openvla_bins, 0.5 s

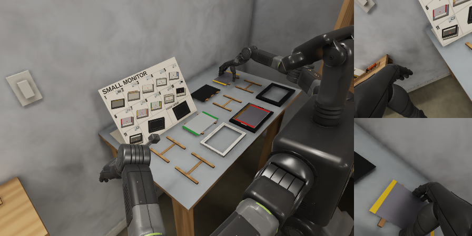R 320 -263 1412, -1 75 66, -72 -46 52, 89, tips 15 -4 124, 21 99 126, 4 100 125, -12 94 122, -28 95 107. L -173 210 728, 7 78 62, 82 31 -48, 96, tips 15 12 123, 21 -106 124, 4 -106 125, -13 -107 122, -28 -104 102. Base. Camera 706, -7 -78 -62

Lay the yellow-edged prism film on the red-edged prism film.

127 119 122 131 126 130 192 128 128 128 128 128 128 128 128 128 128 128 128 128 128 128 128 128 128 128 128 128 255 128 128 128 128 128 128 128 128 128 128 128 128 128 128 128 128 128 128
